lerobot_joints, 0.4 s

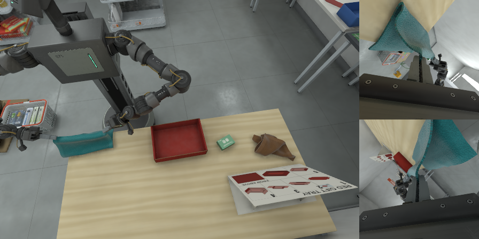R joints 90 68 -115 119 -13 21 1, 454 -208 123, 14 88 -45, -52 -32 -79, 3. L joints 71 50 -88 123 -26 -1 4, 457 70 117, 14 -86 -48, 45 -38 81, 3. Torso joints 680. Base. Camera 904 444 995, -45 5 -89, 16 99 -2
{"right_j1.pos": 90.1, "right_j2.pos": 67.7, "right_j3.pos": -114.9, "right_j4.pos": 119.2, "right_j5.pos": -13.4, "right_j6.pos": 21.3, "right_j7.pos": 0.8, "right_grip.pos": 3, "left_j1.pos": 71.3, "left_j2.pos": 50.0, "left_j3.pos": -88.4, "left_j4.pos": 123.1, "left_j5.pos": -25.8, "left_j6.pos": -1.1, "left_j7.pos": 3.8, "left_grip.pos": 3, "t1.pos": 680.2, "forward.pos": 0.0, "left.pos": 0.0, "turn_left.pos": 0.0}

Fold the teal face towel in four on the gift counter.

{"right_j1.pos": 92.3, "right_j2.pos": 67.2, "right_j3.pos": -113.2, "right_j4.pos": 118.9, "right_j5.pos": -16.8, "right_j6.pos": 20.8, "right_j7.pos": 11.6, "right_grip.pos": 3, "left_j1.pos": 73.2, "left_j2.pos": 49.3, "left_j3.pos": -86.9, "left_j4.pos": 122.2, "left_j5.pos": -28.4, "left_j6.pos": -0.1, "left_j7.pos": 17.3, "left_grip.pos": 4, "t1.pos": 680.2, "forward.pos": 0.0, "left.pos": 0.0, "turn_left.pos": 0.0}
